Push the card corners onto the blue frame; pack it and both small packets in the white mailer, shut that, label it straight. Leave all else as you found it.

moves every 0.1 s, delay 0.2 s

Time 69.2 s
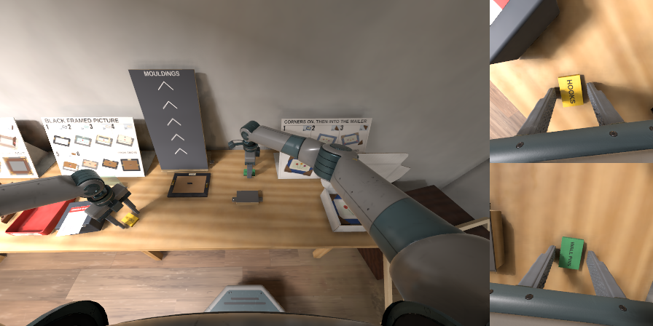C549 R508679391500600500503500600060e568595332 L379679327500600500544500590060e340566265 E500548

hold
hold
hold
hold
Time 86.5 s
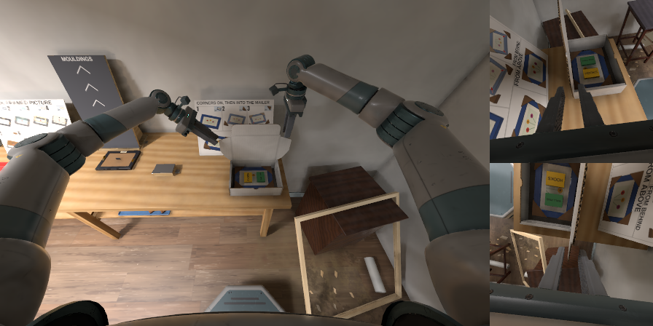C549 R547622399500600500498500600027e600563333 L470630398571571501501500400026e383577321 E500548

hold
R501505497500501500500 L506503499
R502512496e501506498 L511508499
R502520496e501508498 L516514499500501500500
R502523497 L517516500
R501523498 L518516500
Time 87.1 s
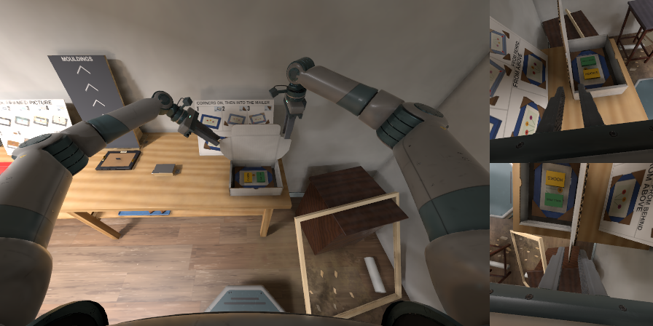C549 R548624399500600500499500600027e601564332 L472632398571571501501500400026e384577321 E500548

R501519498 L518516499
R501512498 L516515499
L515513498
L509508499
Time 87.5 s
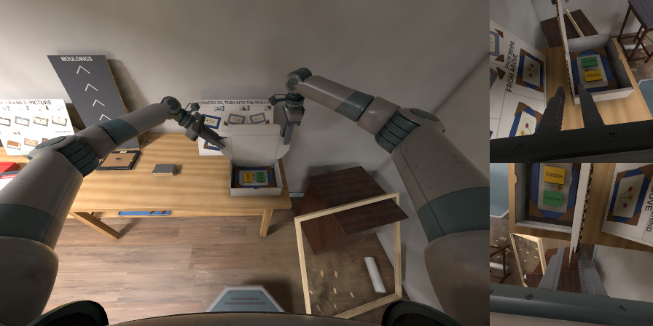C549 R548632398500600500499500600027e601567332 L478637398571571500500500400026e388581323 E500548

R500499499 L505503498
hold
R500499499500500500473 L501499498500500500474
L500499499
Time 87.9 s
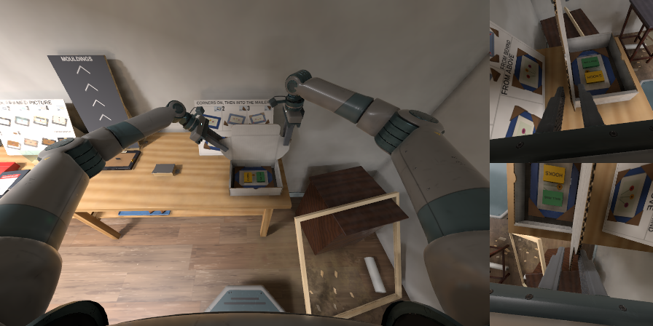C549 R548633398500600500499500600027e601568332 L481640398571571500501500400026e391583324 E500548

hold
hold
hold
hold
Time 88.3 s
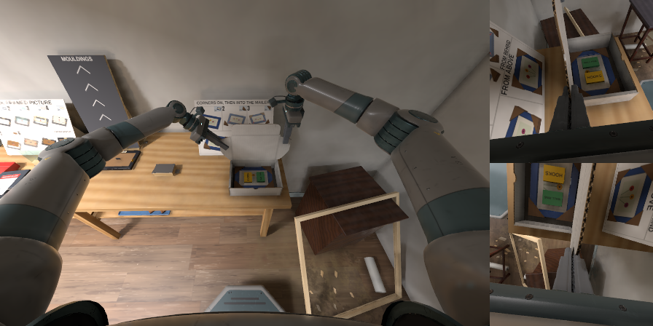C549 R548633398500600500499500600002e601568332 L481641398571571500500500400002e391583324 E500548

hold
R500499498
R499499498
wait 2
R499499496500510500500 L501499497500490500500e490495496
R499499494501519500500 L501499496500481501500
R498499492501527500500 L501499494501473501500
R497499491501530500500 L501499492500471501500
R497499492500531501500 L502500492500471500500
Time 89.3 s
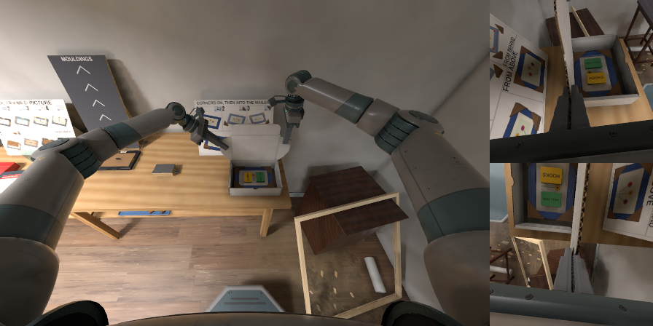C549 R548633398500600500508500600002e602569331 L481641398570571507510500401002e387582322 E500548

R497499493500529501500 L503500493499472500500
R497499494499528501500 L504500493499474500500e494501495
R497499494499528500500 L505500493499474500500e499520493
R496499494500529500500 L505500494499473500500e507541492
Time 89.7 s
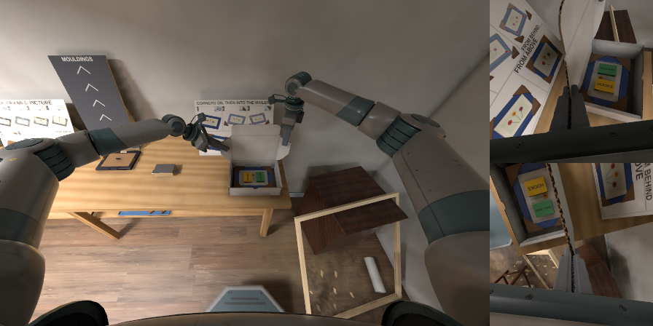C549 R547633396500600501542499591002e603571331 L481641396564570532544501410002e378577317 E500548

R495499493500531500500 L505500495499470500500e514548493
R494499493500533500500 L506500495499468500500e524546499
R493499494500535501500 L506500496499465500500
R493499494500536501500 L507500497499464500500
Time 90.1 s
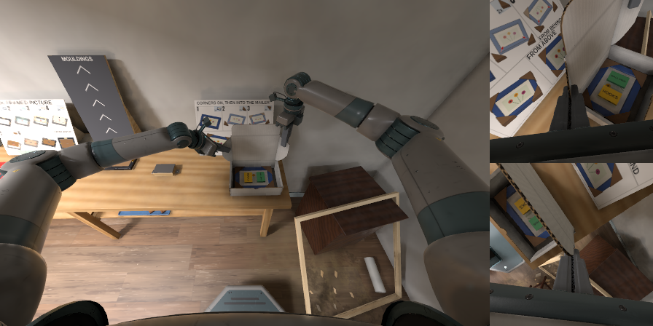C549 R546633394500600500570500572002e603572330 L483640394551570550570501429002e377586313 E500548

R492499495500537501500e494503502 L507500498499464500500
R492499496501537501500 L507500498500464500500
R492500493504535501500 L507501496502465500500
R492502488510531502500 L506502491508468499500e551528508
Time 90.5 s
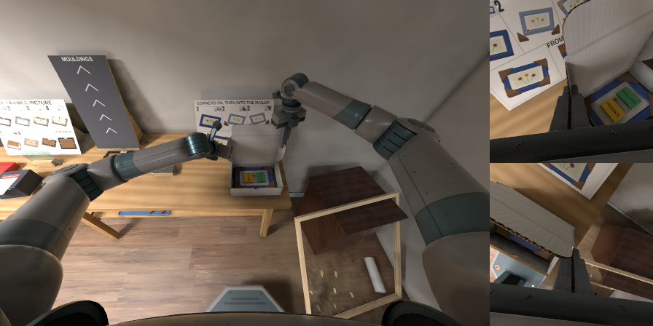C549 R543633392500600500593500536002e602573331 L484640393526570567593500464002e389599316 E500548

R494505481517524502500 L505504486514475498500e538530498
R497508476523514502500 L503507481520485498500e520530488
R499512473526506502500 L501509479524493499500e506531480
R499514473528502501500 L500511479526498500500e499531476
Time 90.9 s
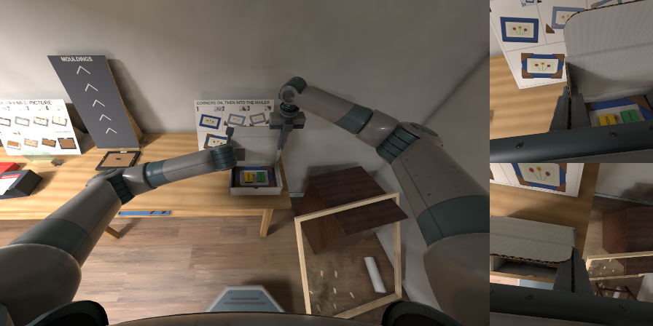C549 R541634389500600510600500499002e606576328 L486641391499563578600500502002e405609318 E500548

R499517473528500501500 L499513480526499500500e498530475
R499519475528500500500 L499514481526499500500e501529475
R499519477526500500500 L499515482525499500500e503527477
R499518481523500501500 L499514484523500500500
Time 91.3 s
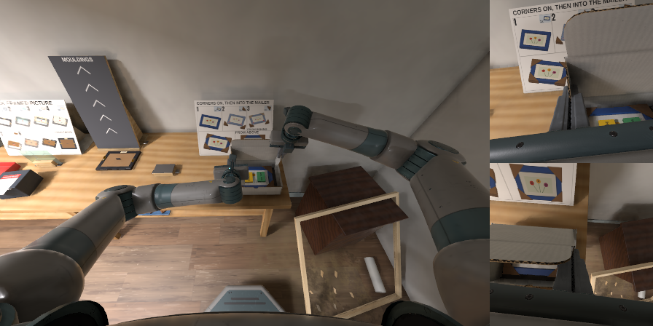C549 R541639381500591541600503494002e618584319 L487644385495536593600497507002e406620311 E500548

R499514485518500501520 L500512487518500500500
R499508491 L500508491511500500500
hold
hold
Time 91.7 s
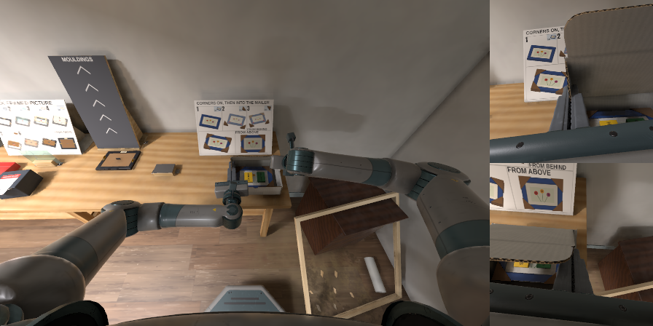C549 R540645374500575566600505495014e623594311 L487649380495507600600495506002e407628304 E500548

R500496496
R500489489
R502481482
R505475476
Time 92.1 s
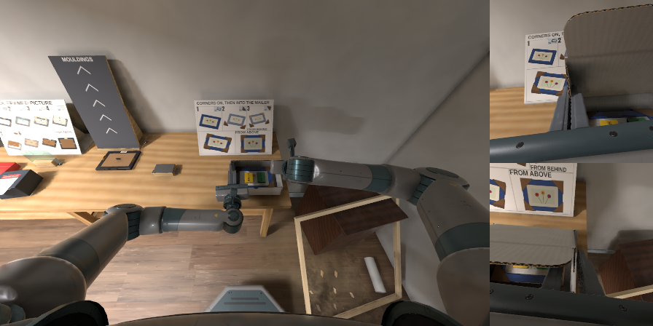C549 R540646373499573568600505495022e624596310 L487650379495503600600495505002e408630302 E500548

R512471475500498499500
R523469478498494497500e528473488 L499500499
R523466484494484493500e534458487
R511459491489470487500e530442495
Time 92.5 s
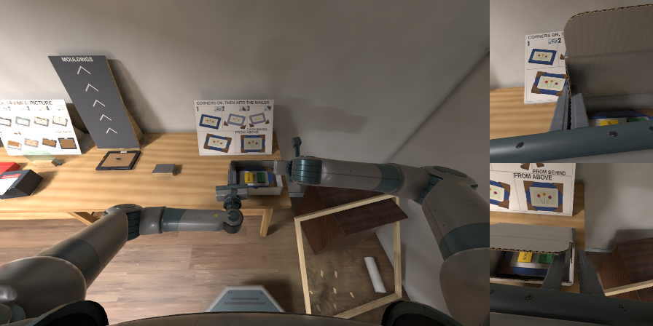C549 R542638366499573568600505496022e626594309 L487650379495503600600495505002e408630302 E500548

R493455496484457483500
R479456500481450480500
R467464503481449480507
R454475506482451481500
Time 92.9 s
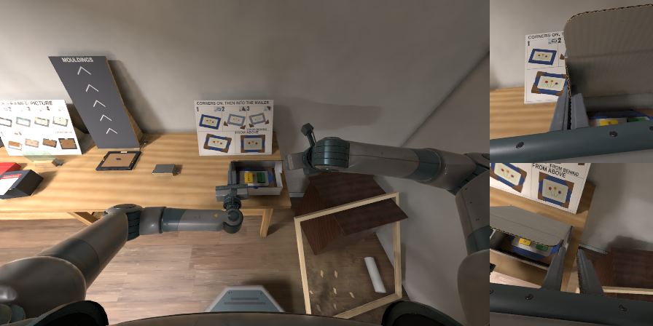C549 R547626363490581558597493525022e636577307 L487650380495503600600495506002e407630303 E500548

R444487509483454483508
R437498511484458484500
R436504512485460485506
R437507513486461485500
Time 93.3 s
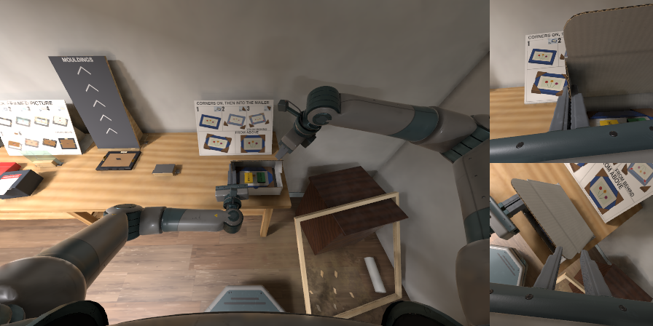C549 R534617365484594531563486576035e625562320 L487650380495503600600495506002e408630303 E500548

R442508512488464486503
R451510510490470488500
R465513505493478491500e442498516
R481519500
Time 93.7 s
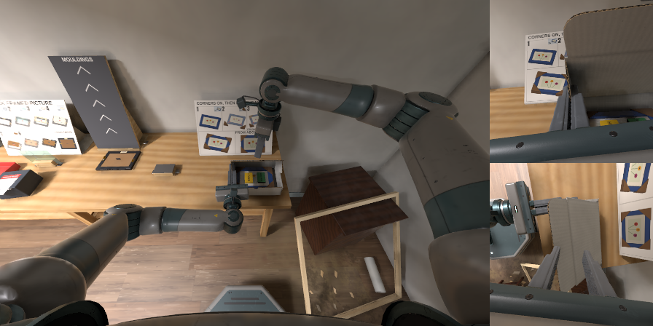C549 R512619369493599507519495598044e597558335 L487650379495503600600495505002e408630302 E500548

R493523494
R499526487
R501525486501499500512
R501527489
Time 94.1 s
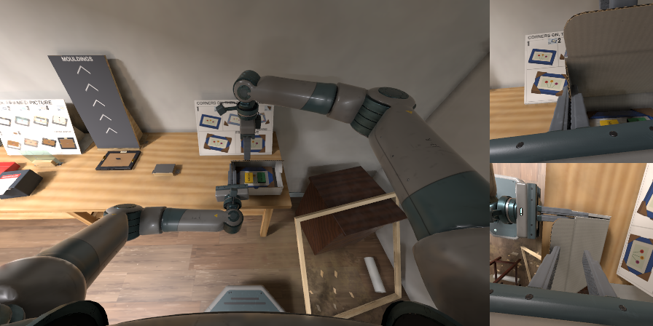C549 R503625370500600499500501600044e582558339 L487650379495503600600495505002e409630302 E500548

R501528495500500500517
R501528504
R501526510
R501524515
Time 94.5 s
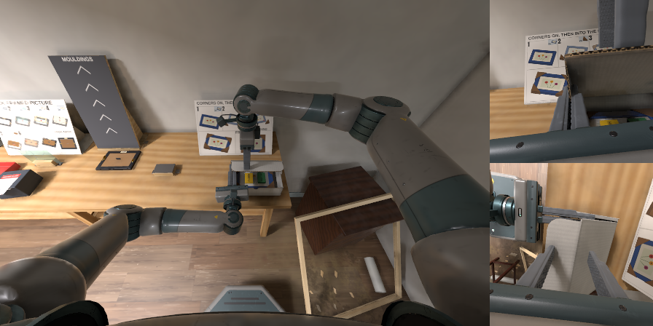C549 R503633367500600500499500600064e583563338 L487650379495502600600495505002e408630302 E500548

R501519515
R501512511
R501506505502500500497
hold
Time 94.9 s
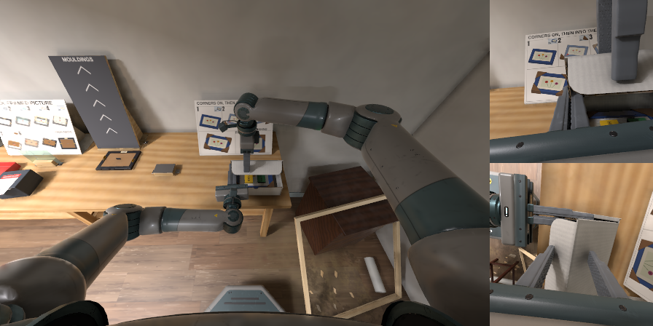C549 R503641371500600499499501600065e581568338 L487650380495503600600495505002e408630303 E500548

hold
hold
hold
R502495496497500500500 L500500499499500500511
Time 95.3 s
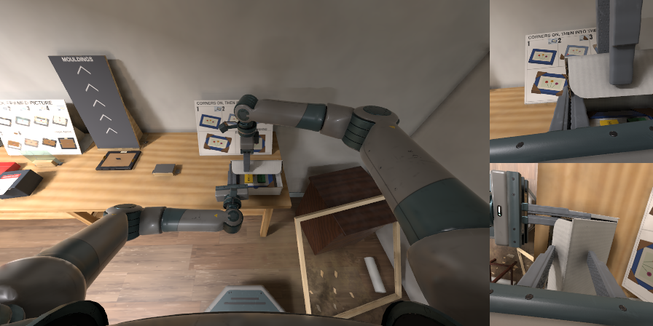C549 R503642372500600499499501600062e581569338 L487650379495503600600495505002e408630302 E500548

R502490492494501500503
R502486489492501500500
R501485488493501500500 L500499497
R501488491495500500500 L501498489
